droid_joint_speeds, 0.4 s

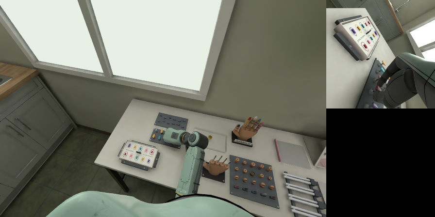R joints -23 3 106 41 -84 -90, 457 309 45, 33 21 -92, -35 93 9, 4, tips 19 40 149, 21 72 150, 8 53 86, -13 49 76. Torso joints 669. Base. Head 41 49. Camera 89 52 847, 50 44 -75, 66 -75 0

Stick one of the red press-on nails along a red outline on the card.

[-0.02, 0.02, 0.07, -0.01, -0.08, 0.09, 0.99, 0.000, 0.000, 0.000, 0.000, 0.000, 0.000, 0.000, 0.000, 0.000, 0.000, 0.000, 0.000, 0.000, 0.000, 0.000, 0.000, 0.00, 0.00]
